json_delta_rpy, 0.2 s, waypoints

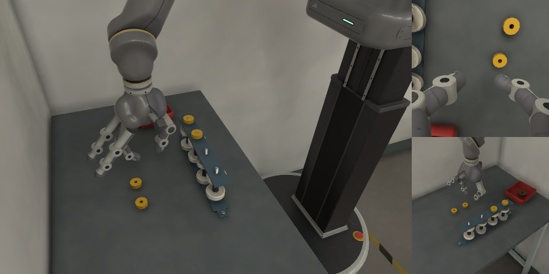R 646 54 110, 0 0 -100, 98 19 0, 38, tips 0 -32 176, 30 125 157, 0 29 178, -30 125 157. Base. Camera 725 641 629, -29 -72 -63, -94 35 2

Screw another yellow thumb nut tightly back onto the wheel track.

{"arm": {"position": {"x": 27.8, "y": 4.6, "z": -15.1}, "rotation": {"roll": 0.0, "pitch": 0.0, "yaw": 23.0}, "thumb": {"thumb_x": 0.0, "thumb_y": -0.8, "thumb_z": -0.6}, "index": {"index_x": 0.0, "index_y": -0.1, "index_z": 0.1}, "middle": {"middle_x": 0.0, "middle_y": -0.2, "middle_z": -0.5}, "ring": {"ring_x": 0.0, "ring_y": 0.0, "ring_z": -0.1}}, "base": {"forward": -0.1, "left": 0.0, "turn_left": 0.0}}
